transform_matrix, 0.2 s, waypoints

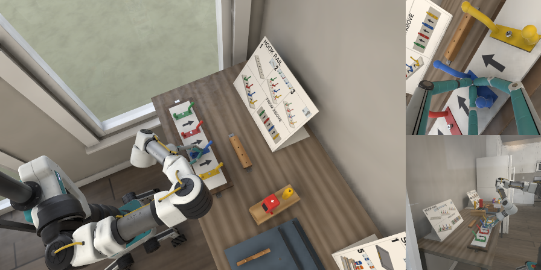R 561 -17 41, 75 -11 -65, -65 9 -76, 4, tips 0 -10 199, 7 3 199, -7 3 199. Base. Camera 429 -459 1176, 15 40 -90, 85 -51 -9
matrix: -0.145 -0.647 0.749 0.561 -0.989 0.092 -0.113 -0.017 0.005 -0.757 -0.653 0.041; gripper: 0.004; thumb: 0.000 -0.010 0.199; index: 0.007 0.003 0.199; middle: -0.007 0.003 0.199
base: 0.000 0.000 0.000

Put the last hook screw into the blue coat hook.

matrix: -0.145 -0.467 0.873 0.558 -0.989 0.069 -0.128 -0.015 -0.001 -0.882 -0.472 0.040; gripper: 0.000; thumb: 0.000 -0.006 0.198; index: 0.004 0.001 0.198; middle: -0.003 0.000 0.198
base: -0.001 0.000 0.000
